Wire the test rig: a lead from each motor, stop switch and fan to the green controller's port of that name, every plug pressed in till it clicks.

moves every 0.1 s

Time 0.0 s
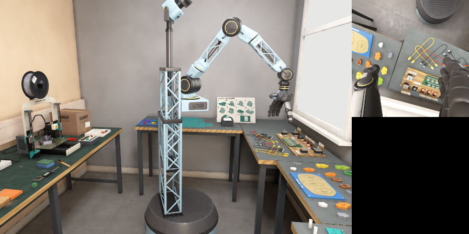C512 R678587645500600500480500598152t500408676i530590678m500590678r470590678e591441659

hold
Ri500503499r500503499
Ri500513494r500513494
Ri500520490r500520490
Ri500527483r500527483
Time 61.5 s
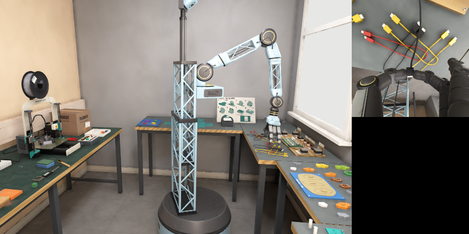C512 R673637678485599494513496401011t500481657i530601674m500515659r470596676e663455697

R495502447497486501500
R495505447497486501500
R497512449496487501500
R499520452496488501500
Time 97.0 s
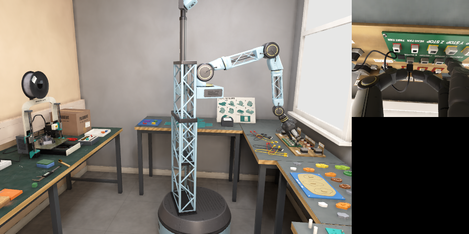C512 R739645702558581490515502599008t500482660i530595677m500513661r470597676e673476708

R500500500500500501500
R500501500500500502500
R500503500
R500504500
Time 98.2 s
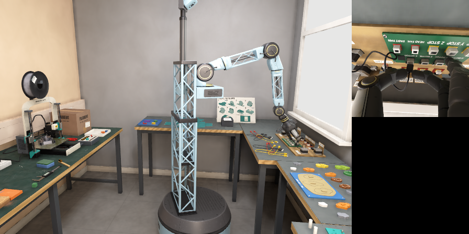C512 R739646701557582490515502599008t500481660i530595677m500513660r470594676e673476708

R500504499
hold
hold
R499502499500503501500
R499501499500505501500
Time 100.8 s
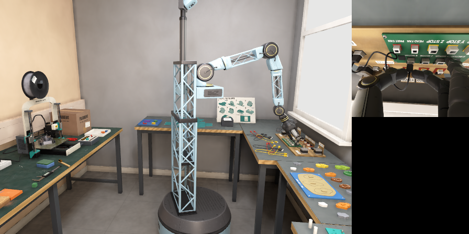C512 R739646701556582487519502598008t500482660i530596676m500513661r470594676e673476711

hold
hold
R500503500
R500502501
hold
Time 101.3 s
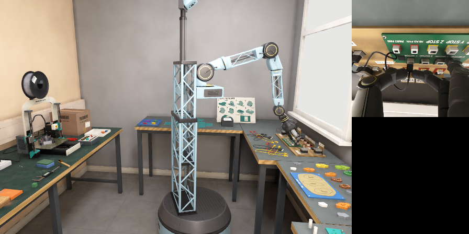C512 R739646701556582487519502598008t500482660i530595676m500513661r470594676e673476711

R500502501
R500504501
R500505501
R500506501
hold
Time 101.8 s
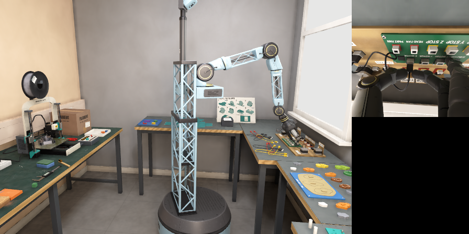C512 R739646701556582487519502598008t500482660i530595676m500513661r470594676e673477712

hold
hold
R500505500500500503500
R500505500501500505500
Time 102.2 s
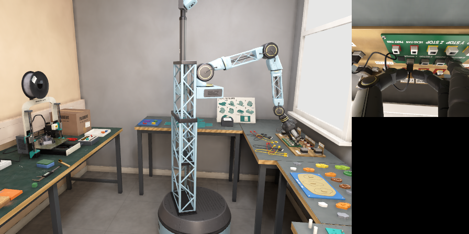C512 R739646702555583487519503598008t500482660i530595676m500513661r470594676e673477712

R500506501
R500508501
R499510501
R499511501t500521486m500469478
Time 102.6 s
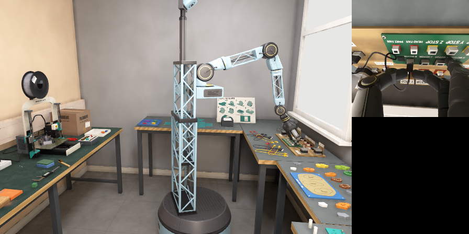C512 R739647702553584488519503598008t500482660i530595676m500513661r470594676e673476712

R499512501
R500512501
hold
hold
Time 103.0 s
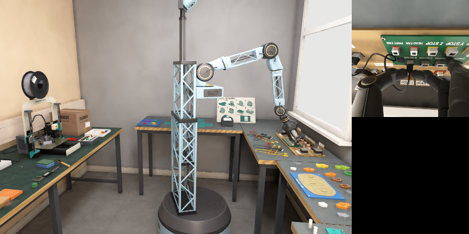C512 R739647702553584488519502598009t500482660i530596676m500513661r470594676e673477711

R500504500t500519487i500502499m500471480r500504499
R500499500t500512492i500511494m500483489r500513494
R500498500t500502497i500523486m500499497r500521488
R500495499t500499498m500504499r500521486
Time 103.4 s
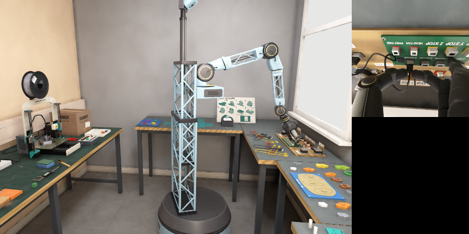C512 R739647701552585488519502598009t500482659i530600674m500514661r470606670e673476712

R495484498i500521485m500504499r500516489
R489472497501501500500i500522483m500503499r500511492
R482468488503507500500i500507494m500502500r500506495e487466487
R478471484506513501500t500498500i500504496e487469484
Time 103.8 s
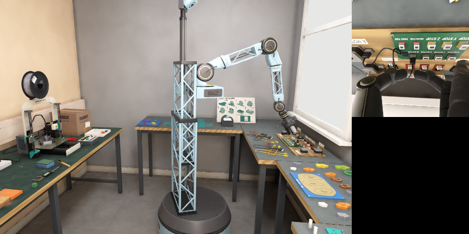C512 R734638699552585487523501597014t500481658i530618663m500518660r470623658e669467710

R481482497509522501500t500497500m500501500e490477499
R486492515512530500500t500498500r500503497e494488518
R489499524513534500500m500501500e497495530
R490500523512534499500
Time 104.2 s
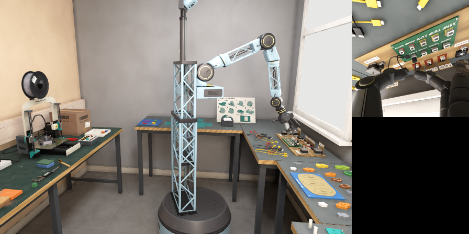C512 R727633702545587482559486579017t500479657i530616665m500519660r470623659e666460714

R490500520511534498500i500506495
R491500520511534497500
R492499520510534496500e496499529
R491500518509535496500i500505496e496500526
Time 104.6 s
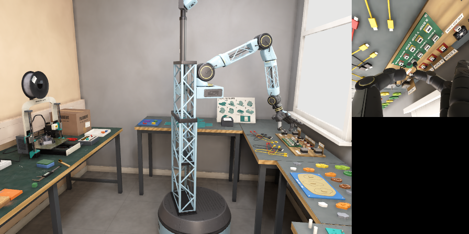C512 R723632710538589475589473537017t500479657i530618663m500519660r470623659e664459727

R491500517509535495500i500505496e497501521
R491500518508534493500i500505496e498501515
R490500517508534492500i500504496e499501510
R490501518508534491500e500502508
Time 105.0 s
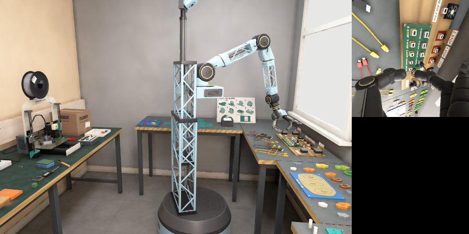C512 R719632718532589468591462484017t500479657i530623659m500519660r470623659e663459733

R491501518507533490500i500503497
R490500518506533489500
R490500519506533488500i500505496
R490500520506532487500
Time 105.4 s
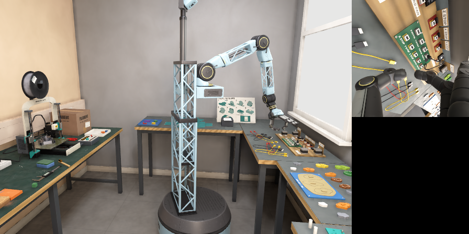C512 R715632725529588462564453439017t500479657i530623659m500519660r470623659e663460738

R489501520506531486500i500502498
R489501520506530485500
R489501520506528484500
R489502520506527483500
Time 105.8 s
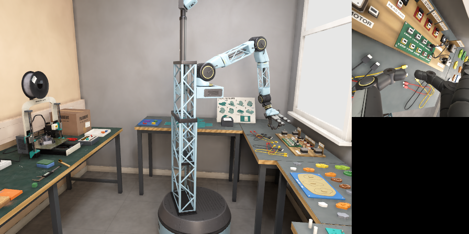C512 R710633734530585457519451415017t500479657i530625657m500519660r470623659e661462747

R488503521506525483500
R488504521506523483500
R488505521507522483500
R488508522507520482500
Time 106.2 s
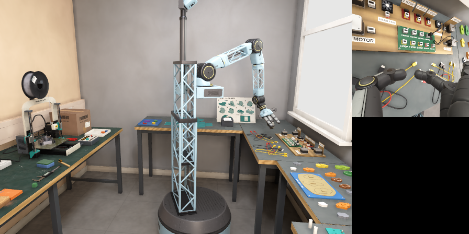C512 R705634743535581454475460412017t500479657i530625657m500519660r470623659e658465758

R488511522506519482500
R487517522507517482500e497523524
R488524521507515481500e508532509
R490529517507513482500e511539507
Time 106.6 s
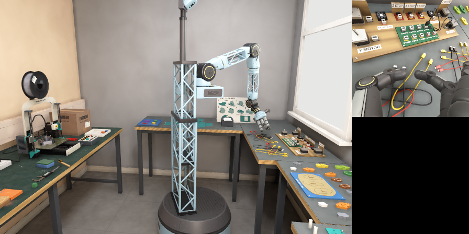C512 R700641752544575451445480419017t500479657i530625657m500519660r470623659e658475767

R495532510505509487500e507538511
R497528505503505492500e504531510
R498516501e502517505
R500504500
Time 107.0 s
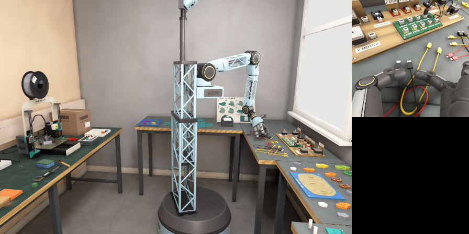C512 R698652755550572451435493424017t500479657i530625657m500519660r470623659e660488771

hold
hold
R501500498506498503500t500498500m500502500
R503501497513497507500
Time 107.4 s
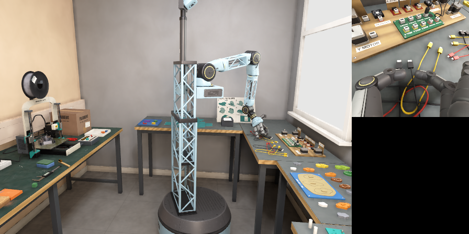C512 R699652755549574454437494423018t500478657i530625657m500520660r470623659e660486769

R504500495519495510500
R504501495522494512500e512471451
R503501496523493514500e508473456
R503501497523493516500e509479451
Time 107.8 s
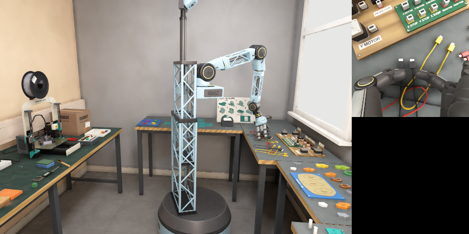C512 R700653755538591481443507418021t500477658i530625657m500521660r470623659e665476751

R503501494518493517500e508486457
R504502492511493517500e501493488
R504502495504494515500
R504501499498497510500
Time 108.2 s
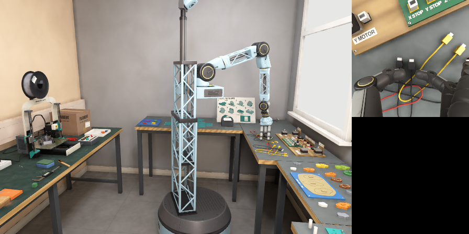C512 R701654752516599500448508415021t500477658i530625657m500521660r470623659e666472746

R503502500495499506500
R503505498495499503500
R503511498
R502511498498500500500t500504500m500496500r500502498
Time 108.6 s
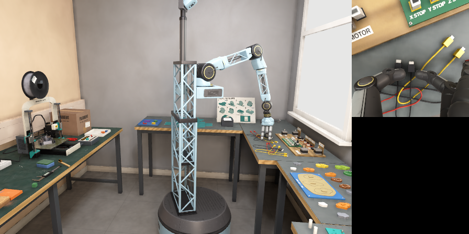C512 R702657752511599495449501414021t500477658i530625657m500521660r470623659e661477762

R501506498499500500500t500506500m500495500
Rt500504502m500495500
Rm500495500
Rt500497501m500499499
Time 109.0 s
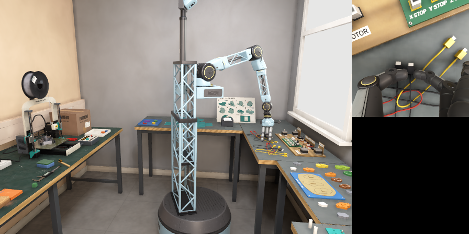C512 R702658751511599494449500414011t500483657i530625657m500517661r470622660e661478763

Rt500499500i500497502m500494497r500502498
Rt500503498i500493506m500490494r500498502
Rt500506497i500493506m500488493r500494505
Ri500492506m500489494r500492506
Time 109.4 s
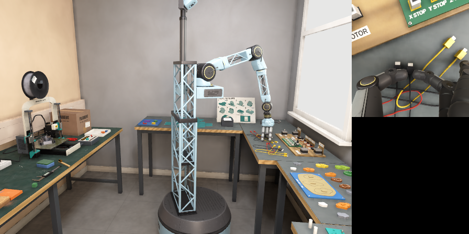C512 R702658751511599494449500414010t500482656i530619662m500515659r470619662e661478763

Rt500507497i500492506m500487494r500492506
Ri500492506r500492506
Ri500492505r500492506
R500500501i500492505
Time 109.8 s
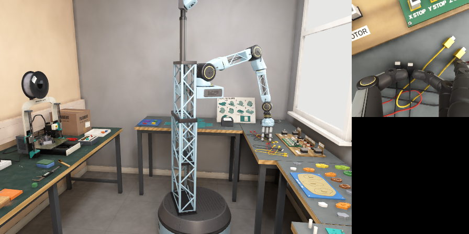C512 R702658751510599493449500414010t500482657i530610669m500515660r470615665e661479764

R500497501t500508497i500492505m500486493
R500490501i500492505
R500481500e496482495
R500481500e495481496
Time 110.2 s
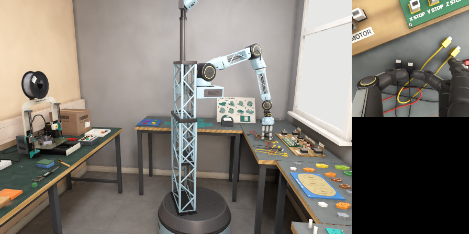C512 R702654751510599493449500414009t500481658i530601674m500514660r470609670e659475765

R500489500
hold
Rt500506497i500499500m500490495
Rt500504498i500498500m500493497r500499501
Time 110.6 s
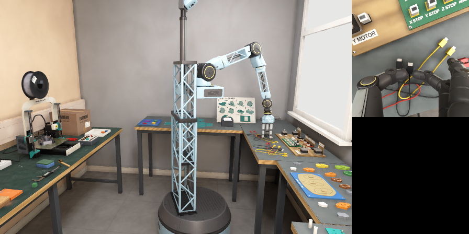C512 R702651751511599494449500414009t500481658i530599675m500514660r470608670e658472764

R504494497t500506497m500492495
R510483494i500497501m500491495
R516472490i500497501
R519464488
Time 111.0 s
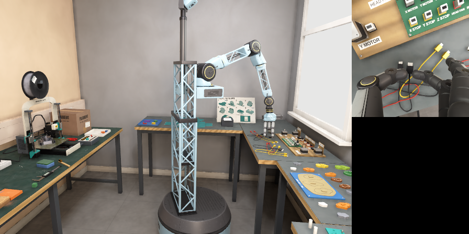C512 R706644749511599494449500414009t500481658i530596676m500514660r470607671e657468764

R520460488
R517457490m500490495
R512455493t500508496m500488494
R506454497t500507497m500490495
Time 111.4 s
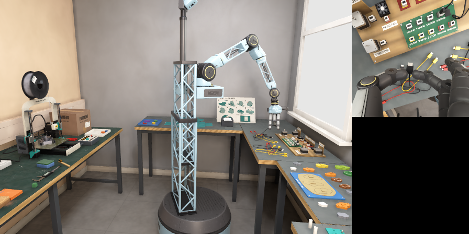C512 R713626745511599494449500414009t500481658i530594676m500514660r470607671e650456764

R500454502t500508496m500488494
R493455506t500509495m500486492
R487456510t500510494m500484491
R483458513t500511493m500483489
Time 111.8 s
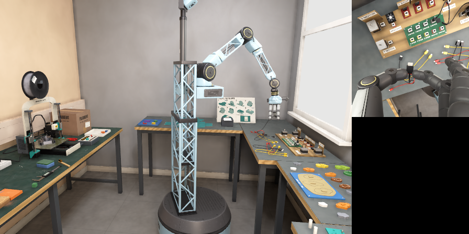C512 R711606747511599494449500414009t500482658i530594676m500514661r470607671e639442767

R479460515t500512493m500481488
R477462516500500501500
R479466515
R483472513
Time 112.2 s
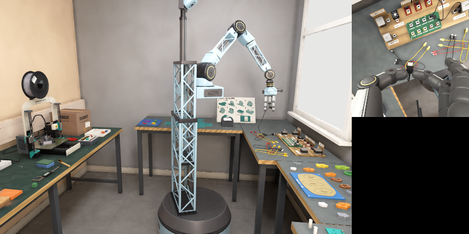C512 R702590753511599494449500414009t500482659i530594676m500514661r470607671e623430770

R489481509
R496492504
R499499501t500511493m500483490
Rt500508495i500499501m500489493
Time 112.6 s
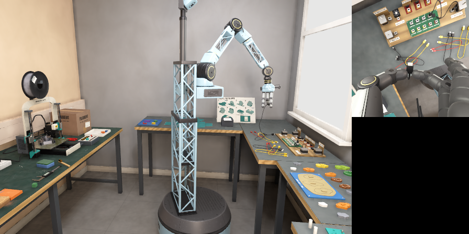C512 R699585756511599494449500414009t500482659i530594676m500514661r470607671e618427771

Rt500506496m500491495
R495496504
R487490512
R479484520
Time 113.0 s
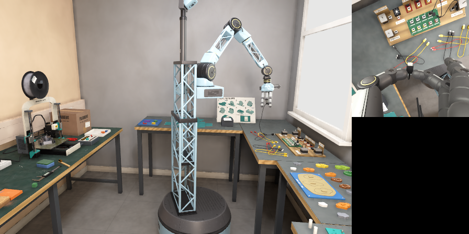C512 R697583758510599494449500414009t500481659i530594677m500514661r470607671e615425772

R474480525
R473478526
R474477526t500507496i500501499m500490494
R476475526t500508495m500488493
